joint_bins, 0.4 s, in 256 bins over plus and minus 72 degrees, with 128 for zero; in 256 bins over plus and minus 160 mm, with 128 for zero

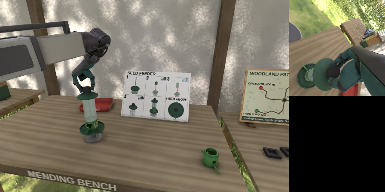R joints 48 96 128 31 -107 -122, 491 -362 269, 12 -13 -98, 22 97 -10, 30, tips 14 20 123, 26 66 123, 9 65 123, -8 29 65, -18 31 57. Torso joints 695. Base. Camera -261 -473 507, 91 -20 -36, -21 -98 -1

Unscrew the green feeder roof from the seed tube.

128 128 128 128 128 128 127 128 126 128 126 136 128 126 137 128 127 130 137 127 128 134 128 128 128 128
